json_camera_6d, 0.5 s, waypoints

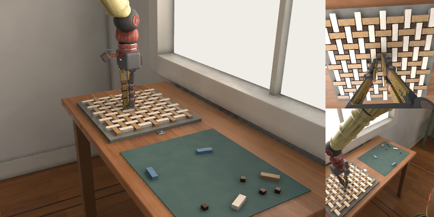R -114 -28 1198, 1 93 38, -48 -33 82, 12. Camera 469, 0 -93 -38
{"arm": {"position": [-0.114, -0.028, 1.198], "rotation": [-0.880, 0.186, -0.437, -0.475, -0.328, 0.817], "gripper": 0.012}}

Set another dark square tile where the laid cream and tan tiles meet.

{"arm": {"position": [-0.113, -0.027, 1.197], "rotation": [-0.876, 0.188, -0.445, -0.483, -0.325, 0.813], "gripper": 0.009}}
